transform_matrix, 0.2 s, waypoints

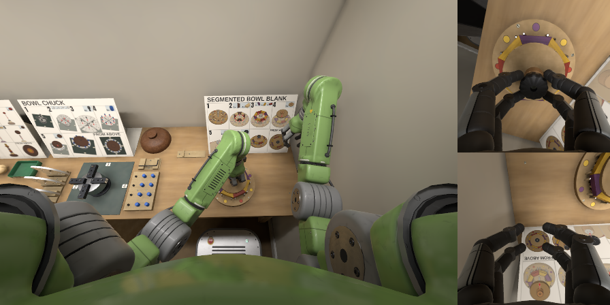R 483 -265 211, -1 0 -100, 0 100 0, 27, tips 18 -22 147, 18 21 147, -18 21 147, -18 -21 146. L 372 -20 112, 0 0 -100, 90 43 0, 30, tips 20 22 146, 18 -23 146, -18 -21 146, -18 22 146. Base. Head 0 60. Camera 99 -1 791, 49 0 -87, 0 -100 0
right matrix: -1.000 -0.001 -0.005 0.483 -0.001 1.000 -0.004 -0.265 0.005 -0.004 -1.000 0.211; gripper: 0.027; thumb: 0.018 -0.022 0.147; index: 0.018 0.021 0.147; middle: -0.018 0.021 0.147; ring: -0.018 -0.021 0.146
left matrix: -0.426 0.905 -0.002 0.372 0.905 0.426 0.001 -0.020 0.002 -0.001 -1.000 0.112; gripper: 0.030; thumb: 0.020 0.022 0.146; index: 0.018 -0.023 0.146; middle: -0.018 -0.021 0.146; ring: -0.018 0.022 0.146
base: 0.000 0.000 0.000
head: 0.000 1.052

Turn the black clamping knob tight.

right matrix: -1.000 -0.016 -0.005 0.483 -0.016 1.000 -0.006 -0.265 0.005 -0.006 -1.000 0.212; thumb: 0.018 -0.021 0.147; middle: -0.018 0.021 0.146
left matrix: -0.424 0.906 -0.002 0.372 0.906 0.424 0.001 -0.020 0.002 -0.002 -1.000 0.114; gripper: 0.041; thumb: 0.018 0.029 0.146; index: 0.018 -0.029 0.146; middle: -0.018 -0.028 0.147; ring: -0.018 0.028 0.146
